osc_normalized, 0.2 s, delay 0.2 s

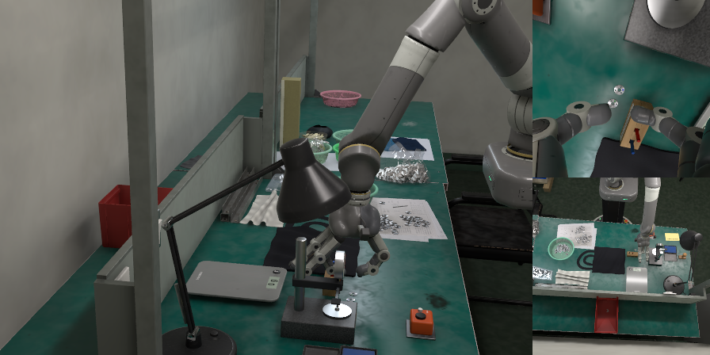R 466 244 64, 1 0 -100, 97 23 1, 23, tips 0 -24 158, 30 123 159, 0 22 161, -30 125 157. Camera 423 1711 779, 15 -94 -32, -99 -17 2

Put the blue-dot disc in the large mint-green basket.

[-0.001, -0.006, -0.006, -0.008, -0.001, 0.004, 0.70, 0.000, 0.000, 0.000, 0.000, 0.000, 0.000, 0.000, 0.000, 0.000, 0.000, 0.000, 0.000]
